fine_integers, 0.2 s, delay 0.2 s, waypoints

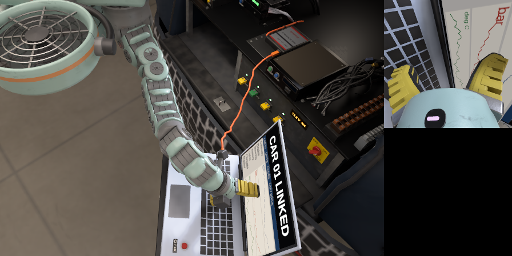R 588 -423 55, 58 1 -82, 82 3 58, 86. Camera 481 -761 866, -4 57 -82, 100 6 0
58827,-42339,5458,18413,19003,5924,8594

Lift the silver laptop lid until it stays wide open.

58117,-42090,3837,18087,18619,6509,8514
